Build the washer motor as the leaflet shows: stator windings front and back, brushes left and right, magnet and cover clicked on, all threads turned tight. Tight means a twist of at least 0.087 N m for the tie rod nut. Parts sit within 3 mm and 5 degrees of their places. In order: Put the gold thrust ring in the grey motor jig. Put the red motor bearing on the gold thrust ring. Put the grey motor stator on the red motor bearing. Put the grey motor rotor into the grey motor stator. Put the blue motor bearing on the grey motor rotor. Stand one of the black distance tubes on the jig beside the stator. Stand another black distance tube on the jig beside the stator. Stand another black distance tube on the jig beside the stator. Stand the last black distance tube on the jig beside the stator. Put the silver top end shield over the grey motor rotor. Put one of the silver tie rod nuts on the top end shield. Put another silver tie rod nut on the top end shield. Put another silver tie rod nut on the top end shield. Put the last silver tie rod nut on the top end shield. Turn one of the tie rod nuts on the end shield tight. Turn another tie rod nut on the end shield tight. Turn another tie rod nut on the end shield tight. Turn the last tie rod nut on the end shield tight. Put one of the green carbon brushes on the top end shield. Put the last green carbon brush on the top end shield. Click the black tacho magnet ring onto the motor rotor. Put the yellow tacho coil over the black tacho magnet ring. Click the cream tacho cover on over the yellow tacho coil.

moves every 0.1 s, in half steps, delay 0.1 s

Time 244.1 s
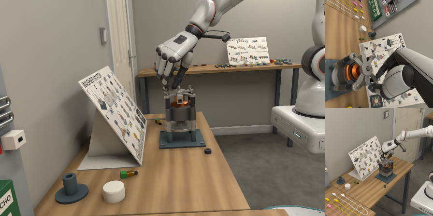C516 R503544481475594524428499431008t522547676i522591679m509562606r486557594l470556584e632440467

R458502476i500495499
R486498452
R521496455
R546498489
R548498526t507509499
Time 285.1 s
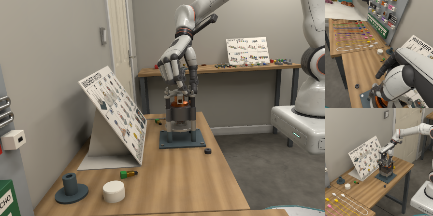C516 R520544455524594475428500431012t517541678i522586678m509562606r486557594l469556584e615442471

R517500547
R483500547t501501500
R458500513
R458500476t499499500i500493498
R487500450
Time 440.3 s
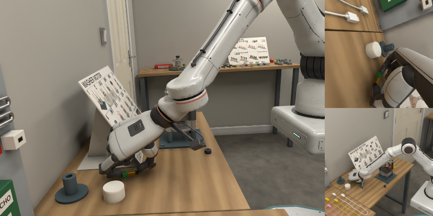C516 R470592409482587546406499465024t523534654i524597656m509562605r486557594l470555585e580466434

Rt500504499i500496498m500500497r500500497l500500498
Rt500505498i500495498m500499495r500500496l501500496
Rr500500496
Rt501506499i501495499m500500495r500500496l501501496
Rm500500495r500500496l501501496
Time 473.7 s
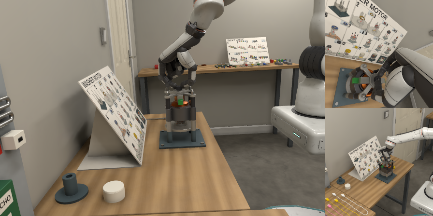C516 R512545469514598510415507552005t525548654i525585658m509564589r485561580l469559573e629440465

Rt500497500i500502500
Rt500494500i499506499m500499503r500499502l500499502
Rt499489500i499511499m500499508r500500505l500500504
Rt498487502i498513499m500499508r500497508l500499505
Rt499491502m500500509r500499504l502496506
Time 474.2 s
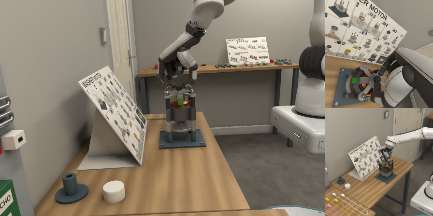C516 R512545469514598510415507552015t525541654i524592657m509563593r485560582l468559575e629440465

Rt499496500m500499508r501496506l502496505
Rm500499507r501498505l501498504
Rt500500499l500501504
Rr500500503l500500502
Rr499501502l501500502
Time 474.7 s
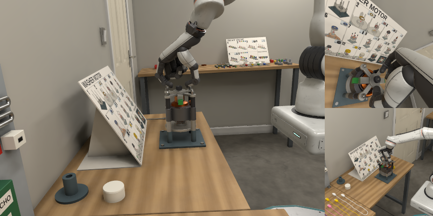C516 R512545469514598510415507552028t523532654i523601656m509562605r486557592l470555582e629440465

hold
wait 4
R500496500
R500484500
R502472501
R502464507497500500500
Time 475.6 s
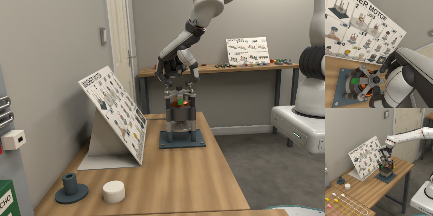C516 R512543469514598510415507552028t523532654i523601656m509562605r486557594l470555584e629440465

R502466514497498500500
R501482538492492504500
R502506561487488508500
R503524577483486510500
R504534582483486510500
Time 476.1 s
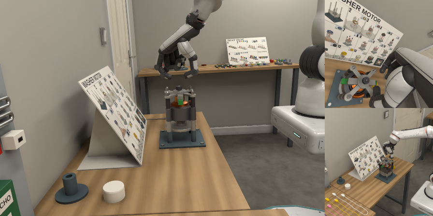C516 R511539479510599503411508545028t523532654i523601656m509562605r486557594l470555584e635440466

R502538571483488510500
R500544554484488511500
R498550546487490510500
R499552542488492509500
R501554536490492507500
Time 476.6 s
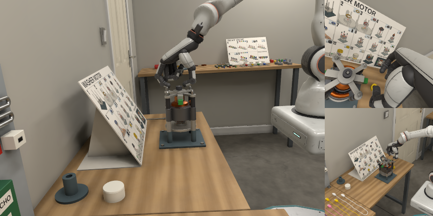C516 R511551494503599489406506534028t523532654i523601656m509562605r486557594l470555584e632440467

R499554532490492507500
R499554532488492509500
R499556532488492509500
R499558532488492509500
R497562530487492508500
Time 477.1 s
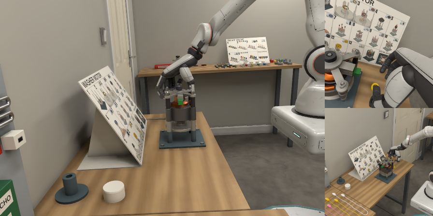C516 R510566502498598479403503525028t523532654i523601656m509562605r486557594l470555584e620441473

R497572535487490508500
R497576535486490509500
R497562525488492506500
R498542513492496504500
R500518503
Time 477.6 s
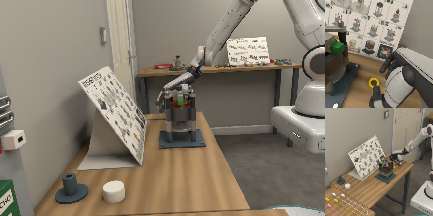C516 R508584510495594467401500516028t523532654i523601656m509562605r486557594l470555584e604448488

R503506500
R503498500
hold
R501502498
R500514493
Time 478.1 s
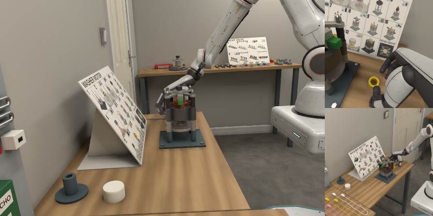C516 R508585510494594466401500516028t523532654i523601656m509562605r486557594l470555584e602450490

R501524488502498501500
R501528488
R500528490
R499520492
R500512493
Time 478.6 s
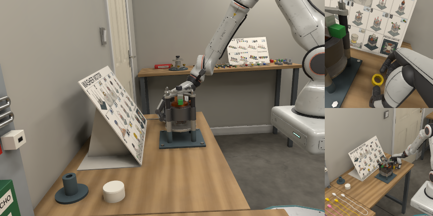C516 R508592508494594467401499515028t523532654i523601656m509562605r486557594l470555584e598452491

hold
hold
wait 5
R501496498
hold
hold
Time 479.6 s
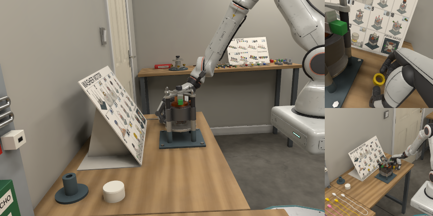C516 R508593507494594467401499515028t523532654i523601656m509562605r486557594l470555584e597452492

Rt500502500
Rt501507500i501495500
hold
Ri501495500
Rt500502500i500495500
Rt500502500i500495500
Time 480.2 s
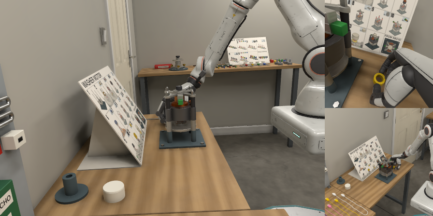C516 R508593507494594467401499515019t524538655i524596656m509562605r486557594l470555584e597452492

Rt500498499i500499499
Rt500501499i501498499m500500498r500500498l500500498
Rt500504498i501496498m500500495r500500496l501500496
Rr500500496
Rt500506499i500494499m500500495r500500496l501501496
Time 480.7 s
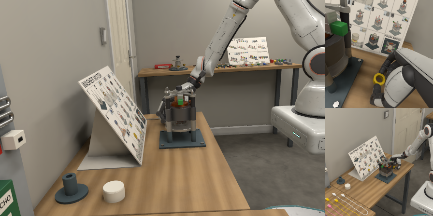C516 R508593507494594467401499515018t524538654i525594656m509562603r486557591l470556582e597452492

Rm500500496r500500496l501501496
Rm500500496r500501496
Rt501506499i501494498m500500496r500501496l500501497
R500492500t501506498m500500496r500501496l500501497
R500478500m500500496r500501496l500501497
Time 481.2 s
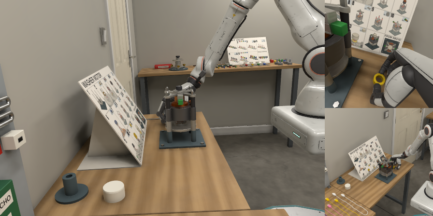C516 R508593507494594467401499515017t524539654i524593657m509562596r486557585l470557577e597452492

R502458497m500501496r500501497l500501497
R504440491
R504422481m500502498r499502498l500501498
R506408472498500499500
R508398466
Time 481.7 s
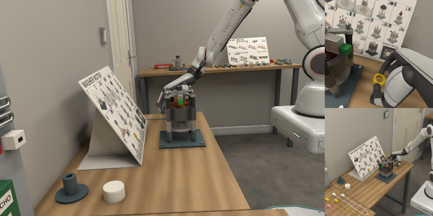C516 R508580505494594467401499516018t524539654i524593657m509563590r486559581l469559573e605447485

R509398464m500500499r500502499
R509400462
R508402456497498500500
R507410443
R508422426
